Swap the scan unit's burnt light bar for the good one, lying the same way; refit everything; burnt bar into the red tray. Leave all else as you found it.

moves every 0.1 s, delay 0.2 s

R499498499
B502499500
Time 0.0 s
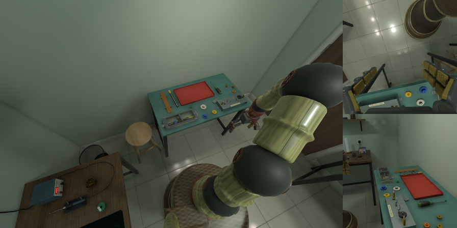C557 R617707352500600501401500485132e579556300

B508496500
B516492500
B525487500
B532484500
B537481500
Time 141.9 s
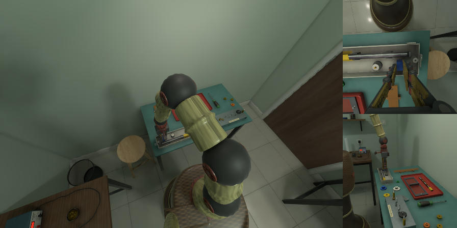C557 R481739350500600500406500465019e503574313

R521486492492500497500
R525493492490500497500
R525497492491500496500
R517499494494500497500
R507499497
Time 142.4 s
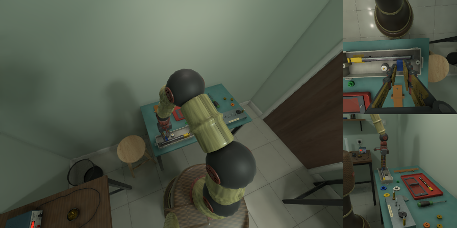C557 R488731348503600491406500465019e508569312

hold
hold
R501503499
R501508500
R501509499
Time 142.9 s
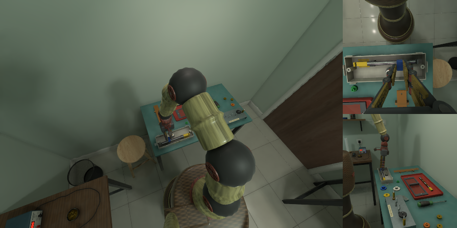C557 R492731346505599486406500465019e509569313

R501505499
R502501497
R502499496501500501500
R502499496504500502500
R502500495507500503500
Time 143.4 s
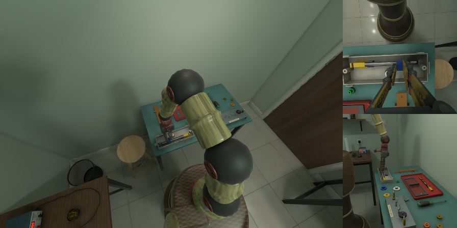C557 R492734346505599486406500465019e509572315

R503500495509500504500
R502500495509500504500
R502501497506500502500
R501502499
hold
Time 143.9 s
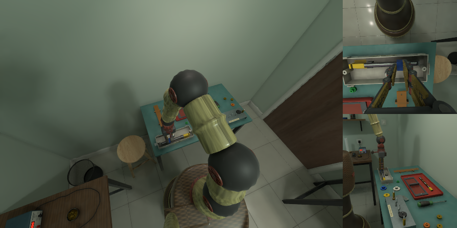C557 R492735344500600498406500465019e510569311

hold
hold
hold
hold
hold
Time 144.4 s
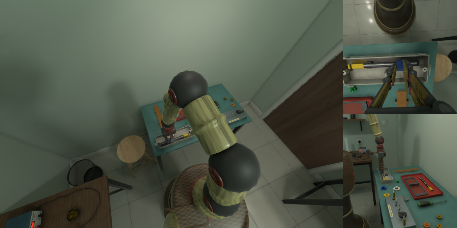C557 R492736344500600500406500465019e510569310

R500503500
R501507500
R501509499
R501508499
R501508499
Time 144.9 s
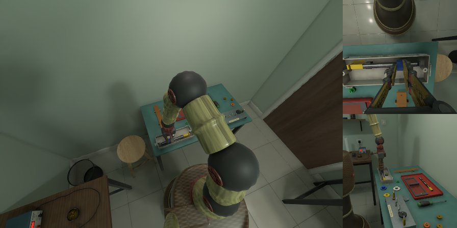C557 R492738344500600500406500465019e509571312

R501510499
R501513499
R501516499
hold
hold
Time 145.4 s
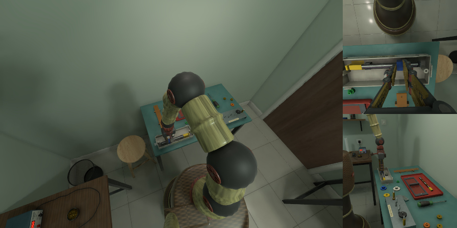C557 R492739346500600500406500465019e508572314

R501510499
R501504499
R501500499
R501497499
R501496499
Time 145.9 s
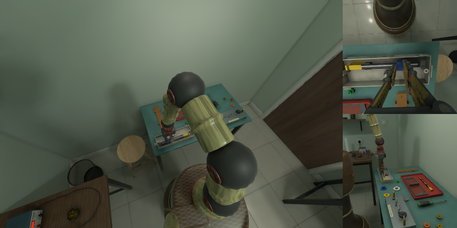C557 R492739345500600500406500465019e508572314

hold
hold
R501497499
R501499499
hold
hold
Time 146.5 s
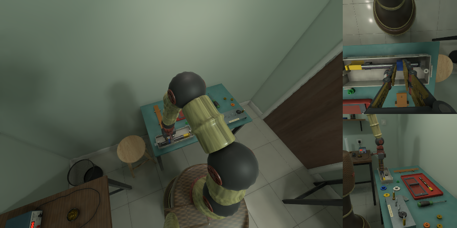C557 R493739344500600500406500465019e509571312

R501499499500500500513
hold
hold
hold
hold
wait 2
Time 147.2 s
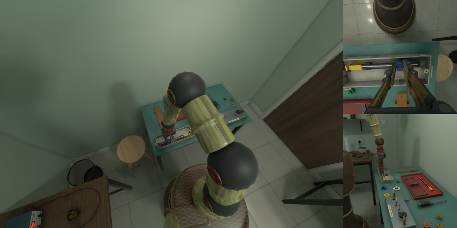C557 R492739344500600500406500465025e509572312

hold
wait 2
R501482500
R503466504500500500503
R512460518
R524468531
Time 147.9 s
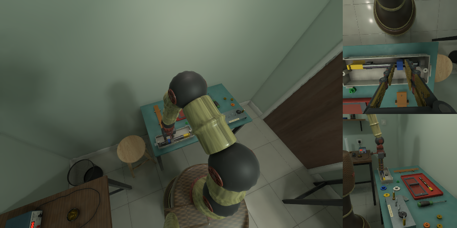C557 R493735344500600501406500465032e510570311

R532482545
R534494551
R535502552
R535501552
R536501550
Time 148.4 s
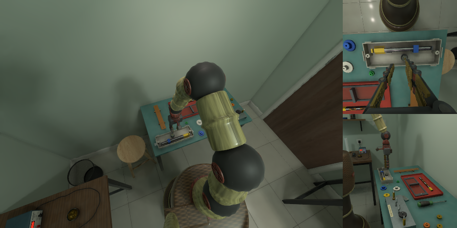C557 R505725364499600500406499465035e520564313

R537500551
R537501551
R536501552
R535502551
R535501551
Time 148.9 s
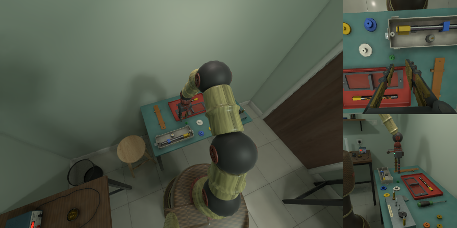C557 R523726390499600500406499465035e531572326

R536501551
R535501549
R529500541
R522500531
R512499516
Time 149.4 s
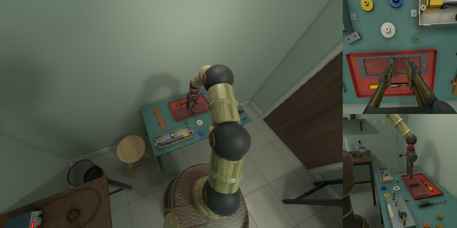C557 R541727416500600500406499465035e540585338

hold
R499497499
hold
R499499500500500500500
hold
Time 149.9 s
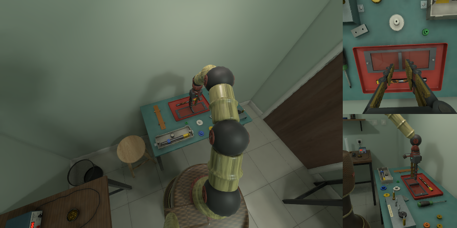C557 R545727422500600500406500465035e544589342

R500508500
R499523500
R498534499
R499533499
R500522500
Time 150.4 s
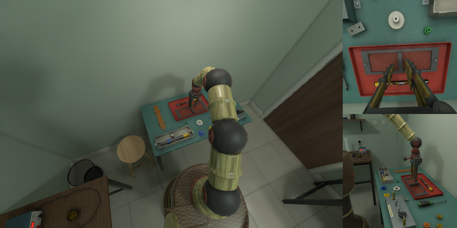C557 R545734423500600500406500465035e543593344

R500509498
hold
hold
hold
hold
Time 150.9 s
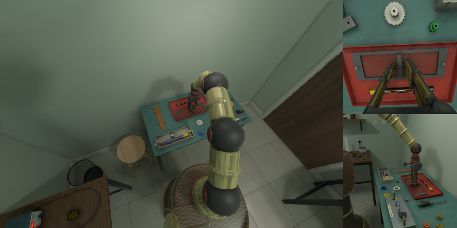C557 R545742422500600500406500465035e543600346

hold
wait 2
R500498499500499500473
hold
R500499499500500500500
hold
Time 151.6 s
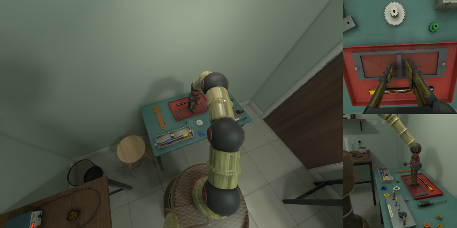C557 R545742422500600500407500464035e543600346

hold
hold
hold
hold
hold
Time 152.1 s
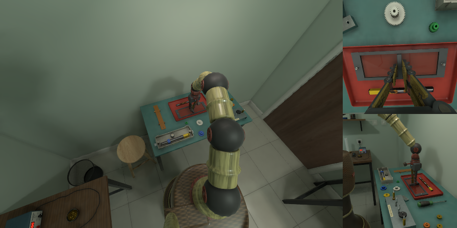C557 R545742422500600500407500464014e543600346

hold
hold
hold
hold
hold
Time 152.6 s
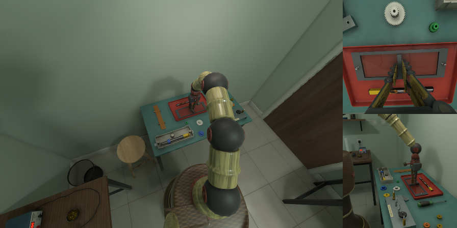C557 R545742422500600500407500464014e543600346

R500497499
hold
hold
hold
hold
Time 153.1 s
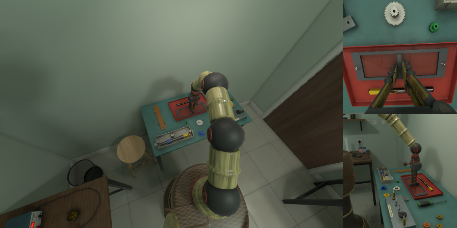C557 R545742422500600500407500464014e543600346

R500493499
R500488499
R500479499
R499471497
R495460491
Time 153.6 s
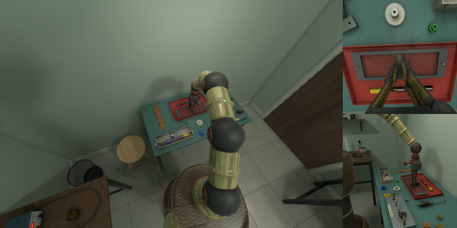C557 R545740422500600500407500464014e543598345

R489457480
R481468466
R474484456
R471496450
R470498450
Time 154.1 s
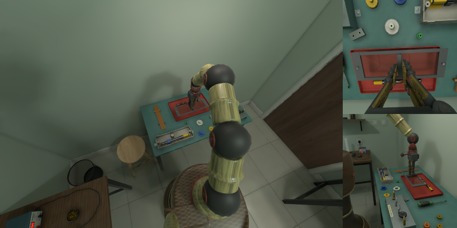C557 R540724415500600501407500464014e541583337

R471498450
R472497450
R472497450
R472498449
R472498450
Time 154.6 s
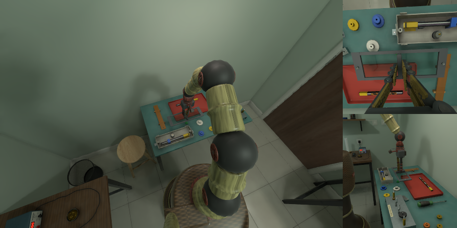C557 R525723390500600501407501465014e533571325

R472498450
R472497450
R473499452
R478507461
R485515472
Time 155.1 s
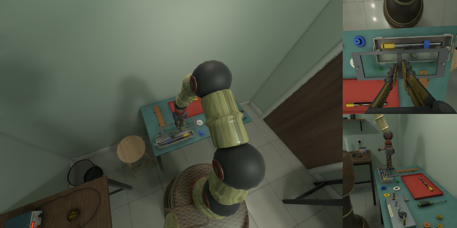C557 R510723365500600501406501465014e524564313

R493513485
hold
hold
hold
hold
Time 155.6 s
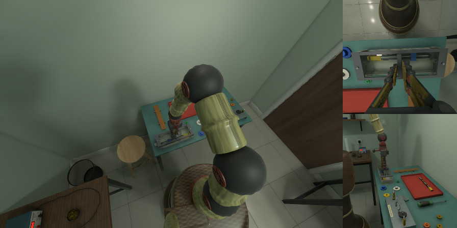C557 R503728353500600500406500465014e519565311

hold
hold
R500507500
R500514500500501500500
R501512499
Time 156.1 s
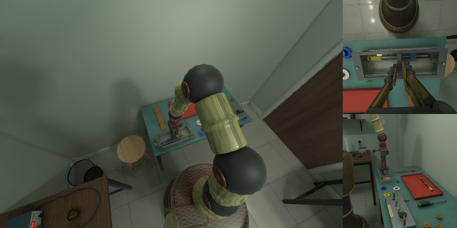C557 R503728353500600500406500465014e519565311

hold
hold
hold
R501498499
hold
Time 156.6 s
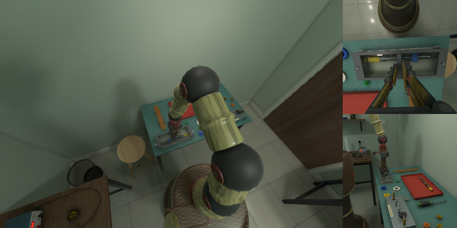C557 R503733353500600500406500465014e518568313

R501499500
hold
hold
R501498500
hold
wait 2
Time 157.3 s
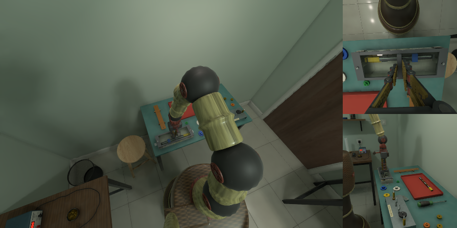C557 R503733353500600500406500465014e518568314

R501499499
R502499499
R502499499
hold
hold
hold
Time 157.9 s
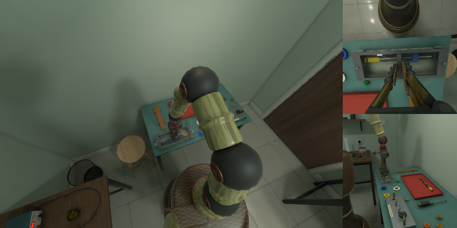C557 R504734353500600500406500465014e518569314

hold
hold
R501497499
hold
hold
hold
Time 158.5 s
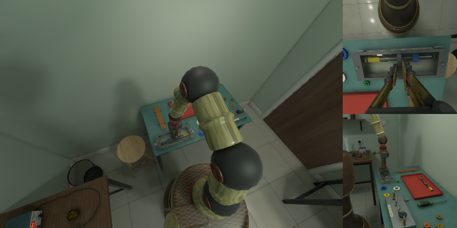C557 R504733353500600500406500465014e518569314

hold
R501499499
R501501499
R501502499
R500502499
R500502499
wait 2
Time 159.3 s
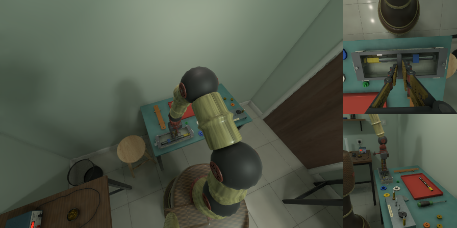C557 R503735353500600500406500465014e518569315

R500501499500500500520
hold
hold
hold
hold
hold
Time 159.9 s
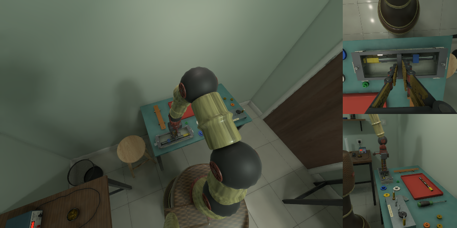C557 R503735353500600500406500465015e517570315

hold
R502498499
hold
hold
hold
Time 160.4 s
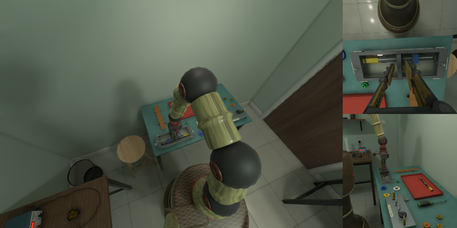C557 R503736353500600500406500465034e517570315

R503480501
R508463505501500500520
R523461518
R539475529
R550489540
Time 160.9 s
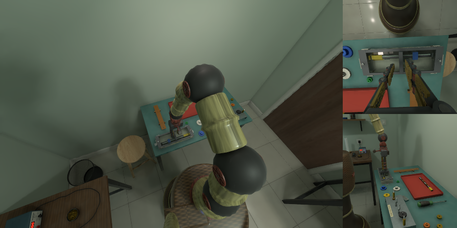C557 R505726355500600501406500465034e520565311

R553498544499500500500
R554502543
R553501542
R554500541
R554500542
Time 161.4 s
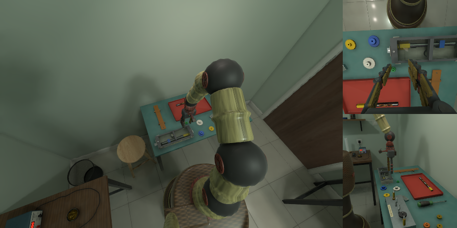C557 R530723375499600499406499465054e534565317

R554501542
R554502543
R554502543
R554501543
R553501542
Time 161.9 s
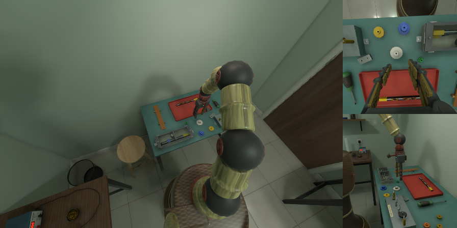C557 R557724397499600500406499465054e549574328

R553501542
R552501542
R552501542
R552501542
R550501541
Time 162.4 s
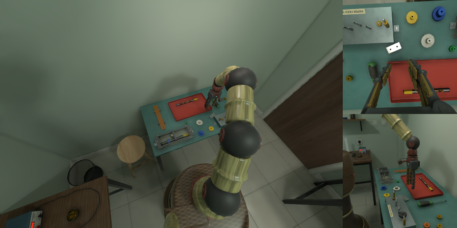C557 R583725419499600499406499465054e563588339

R543500534
R532500526
R518499514
hold
hold
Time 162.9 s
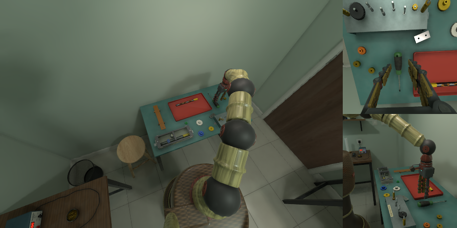C557 R605727436499600500406499465054e574608347

hold
hold
hold
R498498499
R498498499
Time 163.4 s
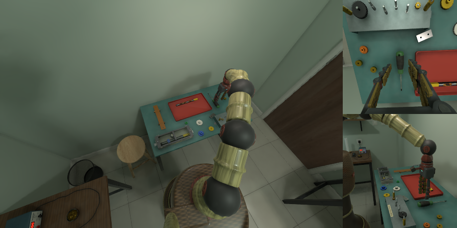C557 R606727437500600500406500465054e575609347

R498498499
hold
hold
R499512498500500500491
R499525498
R499532498
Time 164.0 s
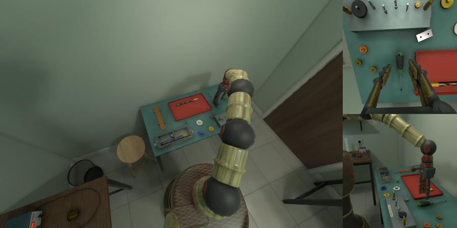C557 R605727437500600500406500465054e575610347

R499526500
R499522499
R499519497
R499510499
hold
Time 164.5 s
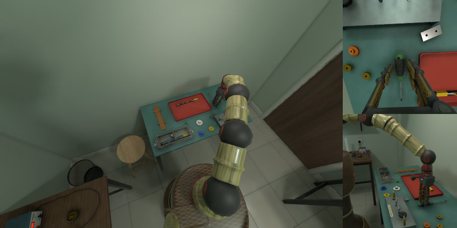C557 R605741437499600500406499465045e575620349

hold
hold
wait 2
R500497498
hold
R499497498
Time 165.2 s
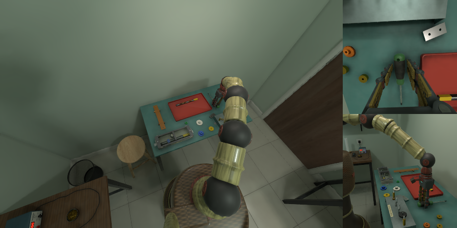C557 R605744437500600500406500465045e575622350

hold
hold
hold
R499498498500501500460
R499498498500501500460
R500497499500500500460
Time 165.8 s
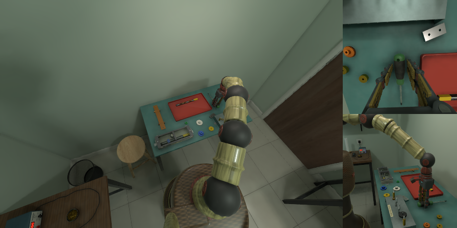C557 R605744437500600500406500465045e576622350

R500497499
hold
R499498498500500500460
hold
R499498499
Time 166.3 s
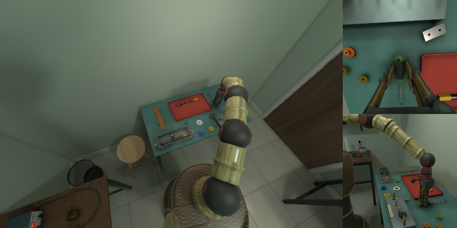C557 R605744437499600500406499465033e576622350

hold
hold
hold
hold
R499481498
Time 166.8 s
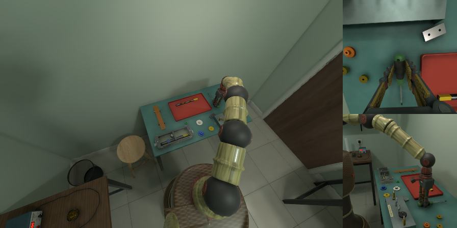C557 R605744437499600500406499465033e576622350

R497464496501498499500
R490450488502489496500
R481452474501479493500
R472463462501468490500
R466475454499462488500
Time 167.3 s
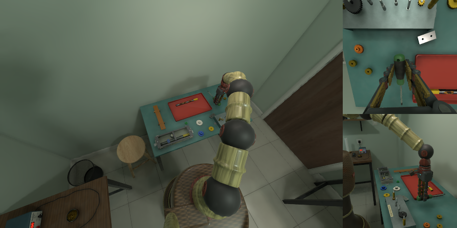C557 R602731433503600502410503456033e573610347

R463485450497459486500
R463485452496458485500
R464485451494458485500
R464484451493459485500
R464484451491461484500
